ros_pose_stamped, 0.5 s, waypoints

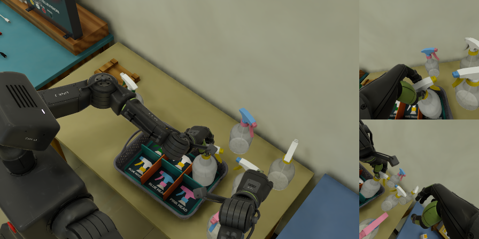R 443 -366 352, 29 1 -96, 90 34 28, 36, tips 15 21 124, 24 73 126, 6 73 125, -10 40 66, -21 39 60. L 533 -135 206, 26 -21 -94, -87 -48 -13, 15, tips 15 -32 124, 24 -62 125, 6 -62 125, -11 -43 56, -22 -42 51. Base. Camera -43 -572 1313, 43 43 -80, 73 -69 2
right_pose: {position: {x: 0.4433, y: -0.3663, z: 0.3516}, orientation: {x: 0.568, y: 0.810, z: 0.088, w: 0.119}}
right_gripper: {position: 0.0365}
right_thumb: {thumb_x: 0.0151, thumb_y: 0.0212, thumb_z: 0.1244}
right_index: {index_x: 0.0236, index_y: 0.0727, index_z: 0.1255}
right_middle: {middle_x: 0.0060, middle_y: 0.0726, middle_z: 0.1254}
right_ring: {ring_x: -0.0103, ring_y: 0.0399, ring_z: 0.0661}
right_little: {little_x: -0.0213, little_y: 0.0388, little_z: 0.0595}
left_pose: {position: {x: 0.5325, y: -0.1351, z: 0.2059}, orientation: {x: 0.844, y: -0.509, z: 0.167, w: 0.024}}
left_gripper: {position: 0.0149}
left_thumb: {thumb_x: 0.0153, thumb_y: -0.0321, thumb_z: 0.1243}
left_index: {index_x: 0.0235, index_y: -0.0624, index_z: 0.1252}
left_middle: {middle_x: 0.0064, middle_y: -0.0617, middle_z: 0.1253}
left_ring: {ring_x: -0.0105, ring_y: -0.0430, ring_z: 0.0558}
left_little: {little_x: -0.0221, little_y: -0.0422, little_z: 0.0510}
base: {forward: 0.0000, left: 0.0000, turn_left: 0.000}

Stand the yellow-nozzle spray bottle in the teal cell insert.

right_pose: {position: {x: 0.4434, y: -0.3655, z: 0.3517}, orientation: {x: 0.568, y: 0.809, z: 0.088, w: 0.121}}
right_gripper: {position: 0.0359}
right_thumb: {thumb_x: 0.0153, thumb_y: 0.0212, thumb_z: 0.1244}
right_index: {index_x: 0.0237, index_y: 0.0727, index_z: 0.1251}
right_middle: {middle_x: 0.0059, middle_y: 0.0728, middle_z: 0.1254}
right_ring: {ring_x: -0.0104, ring_y: 0.0400, ring_z: 0.0659}
right_little: {little_x: -0.0209, little_y: 0.0389, little_z: 0.0600}
left_pose: {position: {x: 0.5328, y: -0.1352, z: 0.2028}, orientation: {x: 0.844, y: -0.509, z: 0.164, w: 0.022}}
left_gripper: {position: 0.0277}
left_thumb: {thumb_x: 0.0154, thumb_y: -0.0238, thumb_z: 0.1246}
left_index: {index_x: 0.0237, index_y: -0.0699, index_z: 0.1253}
left_middle: {middle_x: 0.0065, middle_y: -0.0692, middle_z: 0.1254}
left_ring: {ring_x: -0.0106, ring_y: -0.0421, ring_z: 0.0577}
left_little: {little_x: -0.0214, little_y: -0.0412, little_z: 0.0526}
base: {forward: 0.0002, left: 0.0000, turn_left: 0.000}
